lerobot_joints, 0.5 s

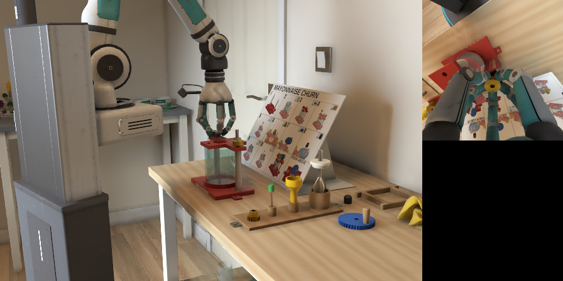R joints 17 3 142 0 35 -6, 364 -94 1004, 0 0 -100, 98 -19 0, 24, tips 0 -20 146, 19 -6 146, 12 16 146, -11 16 146, -19 -6 146. Torso joints 746. Base. Camera -579 -1122 1285, 65 73 -22, 74 -67 -3
{"j1.pos": 17.3, "j2.pos": 2.5, "j3.pos": 142.4, "j4.pos": -0.1, "j5.pos": 35.2, "j6.pos": -6.1, "grip.pos": 15, "thumb_x.pos": 0.0, "thumb_y.pos": -20.0, "thumb_z.pos": 146.2, "index_x.pos": 19.0, "index_y.pos": -6.3, "index_z.pos": 146.4, "middle_x.pos": 11.5, "middle_y.pos": 15.9, "middle_z.pos": 145.6, "ring_x.pos": -11.5, "ring_y.pos": 16.3, "ring_z.pos": 146.2, "little_x.pos": -18.9, "little_y.pos": -6.5, "little_z.pos": 146.0, "t1.pos": 746.0, "forward.pos": 0.0, "left.pos": 0.0, "turn_left.pos": 0.0}

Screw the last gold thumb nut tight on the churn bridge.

{"j1.pos": 17.4, "j2.pos": 2.4, "j3.pos": 142.4, "j4.pos": 0.0, "j5.pos": 35.4, "j6.pos": 54.3, "grip.pos": 5, "thumb_x.pos": 0.0, "thumb_y.pos": -7.7, "thumb_z.pos": 139.9, "index_x.pos": 1.1, "index_y.pos": -0.5, "index_z.pos": 136.7, "middle_x.pos": 2.1, "middle_y.pos": 2.2, "middle_z.pos": 136.6, "ring_x.pos": -1.5, "ring_y.pos": 0.7, "ring_z.pos": 136.2, "little_x.pos": -2.2, "little_y.pos": -0.5, "little_z.pos": 136.5, "t1.pos": 746.0, "forward.pos": 0.0, "left.pos": 0.0, "turn_left.pos": 0.0}
